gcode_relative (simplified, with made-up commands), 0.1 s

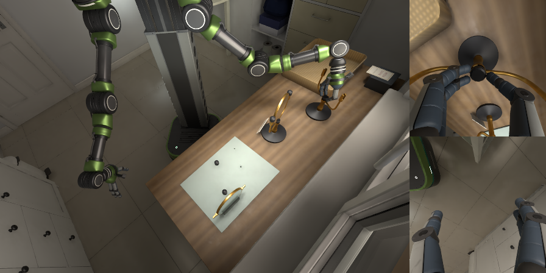R 646 -213 -9, 0 0 -100, 100 0 0, 126, tips 0 -75 146, 12 74 147, -12 74 147. L 166 844 127, -1 -1 -100, 97 26 -1, 27, tips 0 24 144, 12 -21 146, -12 -20 146. Base. Camera 948 405 946, -53 -17 -83, -11 98 -13

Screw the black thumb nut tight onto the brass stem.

T2 G91 G1 X0.0 Y0.0 Z0.0 A-0.1 B-0.1 C3.8 S28.0
T2 M100 (index) 0.0 -1.1 0.1
T2 M100 (middle) 0.0 -1.8 0.1
